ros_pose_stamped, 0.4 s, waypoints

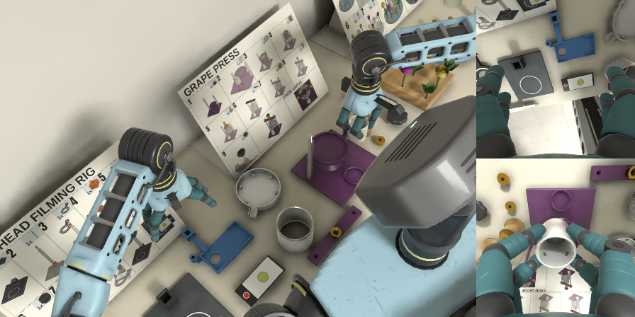R 389 -200 205, 1 -1 -100, -26 97 -1, 21, tips 19 -18 130, 19 19 130, -19 19 130, -19 -19 130. L 401 255 253, 0 0 -100, 0 -100 0, 112, tips 19 66 131, 19 -66 131, -19 -66 131, -19 66 131. Base. Camera -52 271 1014, 53 -20 -82, -51 -85 -13
right_pose: {position: {x: 0.3889, y: -0.2001, z: 0.2049}, orientation: {x: -0.131, y: 0.991, z: -0.003, w: 0.003}}
right_gripper: {position: 0.0213}
right_thumb: {thumb_x: 0.0192, thumb_y: -0.0182, thumb_z: 0.1300}
right_index: {index_x: 0.0186, index_y: 0.0193, index_z: 0.1304}
right_middle: {middle_x: -0.0186, middle_y: 0.0194, middle_z: 0.1305}
right_ring: {ring_x: -0.0186, ring_y: -0.0192, ring_z: 0.1303}
left_pose: {position: {x: 0.4006, y: 0.2550, z: 0.2534}, orientation: {x: 1.000, y: 0.000, z: -0.002, w: 0.001}}
left_gripper: {position: 0.1117}
left_thumb: {thumb_x: 0.0186, thumb_y: 0.0661, thumb_z: 0.1310}
left_index: {index_x: 0.0186, index_y: -0.0661, index_z: 0.1310}
left_middle: {middle_x: -0.0186, middle_y: -0.0661, middle_z: 0.1310}
left_ring: {ring_x: -0.0186, ring_y: 0.0661, ring_z: 0.1310}
base: {forward: 0.0000, left: 0.0000, turn_left: 0.000}

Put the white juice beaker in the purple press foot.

right_pose: {position: {x: 0.3669, y: -0.1925, z: 0.1000}, orientation: {x: -0.131, y: 0.991, z: 0.001, w: -0.001}}
right_gripper: {position: 0.0065}
right_thumb: {thumb_x: 0.0186, thumb_y: -0.0052, thumb_z: 0.1251}
right_index: {index_x: 0.0186, index_y: -0.0015, index_z: 0.1224}
right_middle: {middle_x: -0.0186, middle_y: -0.0015, middle_z: 0.1215}
right_ring: {ring_x: -0.0186, ring_y: 0.0013, ring_z: 0.1214}
base: {forward: 0.0001, left: 0.0000, turn_left: 0.000}
